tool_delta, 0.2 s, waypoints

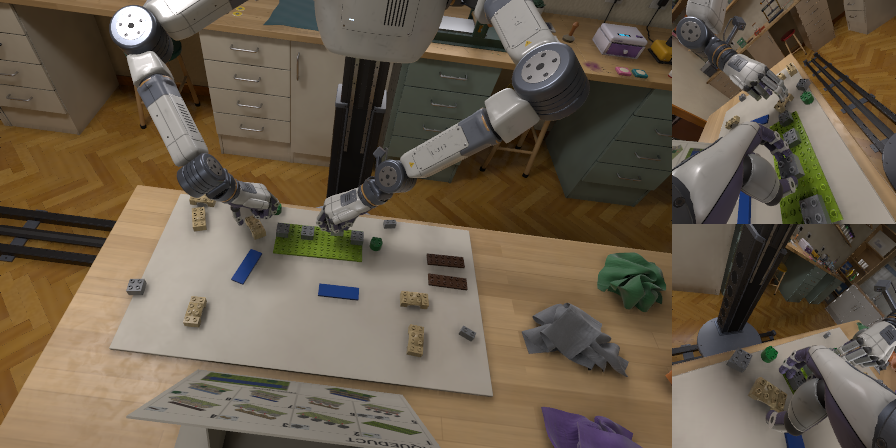R -137 787 647, 0 100 0, 87 0 49, 56, tips 15 11 124, 23 82 125, 7 83 125, -10 40 66, -21 39 59. L 70 778 623, -1 100 2, 100 1 5, 26, tips 15 -25 124, 23 -65 126, 7 -66 125, -10 -42 56, -22 -42 51. Base. Camera 851, 7 78 63, 100 -9 0

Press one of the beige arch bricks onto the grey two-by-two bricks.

R500500500500500500500t500500500m500500500r500500500l500500500 L505495519500500507485t503470489i498517494m499514494r500501501l501501501 B500500500
